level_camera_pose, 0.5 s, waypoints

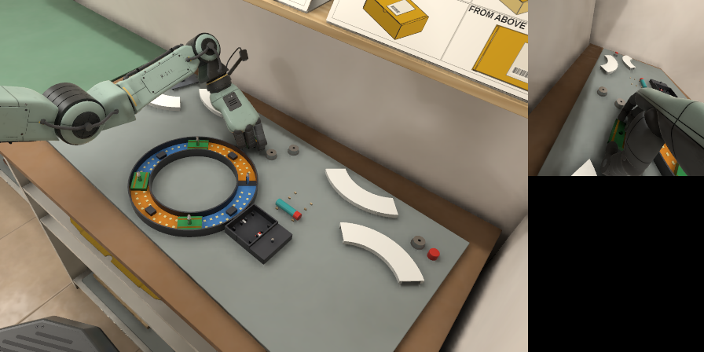R 4 739 843, 21 97 12, 51 0 -86, 29, tips 22 23 130, 22 90 131, 8 52 89, -13 48 80. Base. Camera 1510, 4 72 69, 100 -5 0
R501685461521597512551500414029t500500500i500500500m500500500r500500500 B500500500

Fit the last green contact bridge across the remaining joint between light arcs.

R501682461521597512551500414013t499507500i501491498m500500493r500500494
